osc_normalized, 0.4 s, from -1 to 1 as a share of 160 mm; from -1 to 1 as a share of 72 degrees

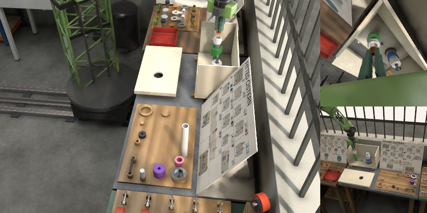R 799 247 987, 0 0 -100, 95 30 0, 8. Base. Camera 1702 -682 1819, -58 39 -71, 58 82 -2

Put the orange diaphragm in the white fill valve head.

[0.000, -0.001, -0.039, 0.000, 0.000, 0.000, 1.00, 0.000, 0.000, 0.000]
